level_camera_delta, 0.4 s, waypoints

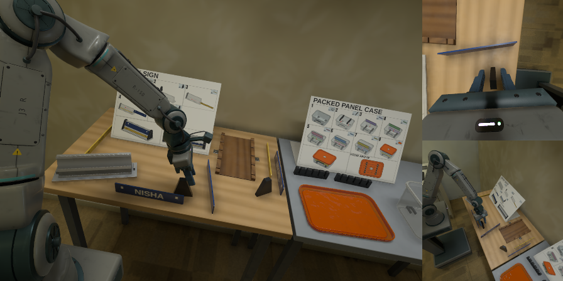R 13 557 583, 34 94 1, 4 0 -100, 36. Camera 1496, 8 57 82, 99 -14 0

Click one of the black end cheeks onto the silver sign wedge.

R500537501499501500500
